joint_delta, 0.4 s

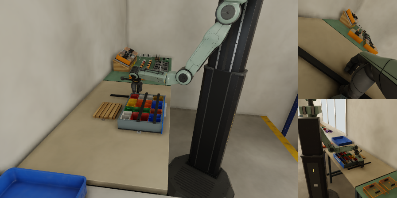R joints 76 20 71 -36 -82 77, 110 -580 18, 0 0 -100, -87 -49 0, 49, tips 19 22 148, 30 89 150, 8 90 150, -13 48 80. Torso joints 752. Base. Camera 1176 304 653, -74 -52 -43, -59 81 4

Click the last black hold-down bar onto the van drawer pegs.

R500501493502503501477t500506500i500494500m500491500r500500499 B500500500
